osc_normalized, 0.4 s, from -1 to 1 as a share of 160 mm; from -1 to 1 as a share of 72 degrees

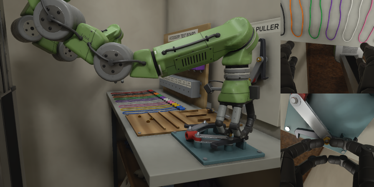R 551 -405 45, 3 -6 -100, 92 40 0, 8, tips 18 -12 130, 18 11 130, -18 8 129, -18 -7 129. L 393 355 119, 0 0 -100, 0 -100 0, 126, tips 18 74 147, 18 -74 147, -18 -74 147, -18 74 147. Base. Camera 153 -828 259, 30 94 -18, 95 -31 -1

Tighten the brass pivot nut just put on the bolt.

[-0.092, 0.011, -0.001, 0.001, -0.004, -0.688, 1.00, 0.000, 0.000, 0.000, 0.000, 0.000, 0.000, 0.000, -0.008, -0.005, 0.000, 0.000, 0.000, 0.000, 0.000, 0.000, 0.000, 0.000, 0.000, -1.00, 0.000, 0.000, 0.000, 0.000, 0.000, 0.000, 0.000, 0.000, 0.000, 0.000, 0.000, 0.000, 0.000, 0.000, 0.000]
